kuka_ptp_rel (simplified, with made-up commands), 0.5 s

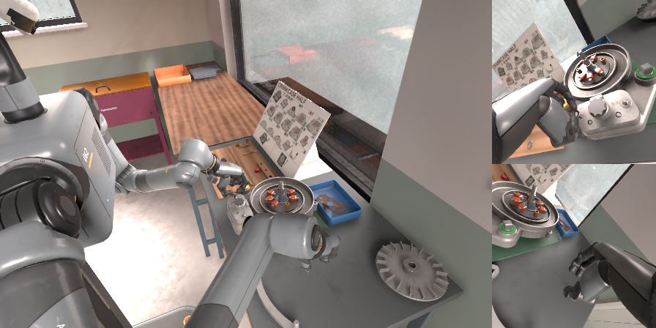R joints 11 66 -26 122 50 -58 22, 532 -253 133, -2 -2 -100, 91 42 -2, 30, tips 17 24 124, 26 70 125, 6 70 125, -13 40 67. L joints 2 14 -45 125 -21 -97 57, 442 81 114, -1 -1 -100, -96 -27 1, 4, tips 18 -31 107, 25 -58 109, 6 -44 68, -13 -41 60. Torso joints 760. Base. Camera 286 -575 702, 24 78 -58, 93 -35 -8

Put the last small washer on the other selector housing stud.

R: GRIP(29.9)
L: PTP_REL {A1 -0.31, A2 0.28, A3 -0.26, A4 -0.89, A5 -0.33, A6 1.02, A7 0.42}
L: GRIP(0.0)
